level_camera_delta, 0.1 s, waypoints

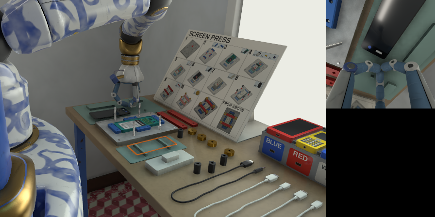R -97 348 941, -1 100 -1, -55 0 84, 4, tips 0 -8 132, 10 4 133, -10 4 133. Base. Camera 359, 2 35 94, 100 -6 0

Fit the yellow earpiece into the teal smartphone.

R493508508500498500496t500501499i494498496m505499496 B499501500
